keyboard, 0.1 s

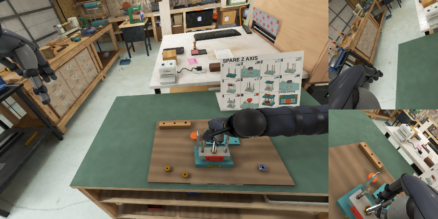R 130 490 363, 0 100 0, -26 0 97, 4, tips 16 36 125, 24 55 126, 6 56 126, -10 43 57, -22 42 52. L -288 149 300, 0 100 0, 44 0 -90, 96, tips 15 12 123, 21 -106 124, 4 -106 125, -13 -107 122, -28 -104 102. Base. Camera 646, -9 64 76, 99 13 0

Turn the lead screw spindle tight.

R> q10 z4 thumb 0 -1 0 index 0 1 0 middle 0 2 0
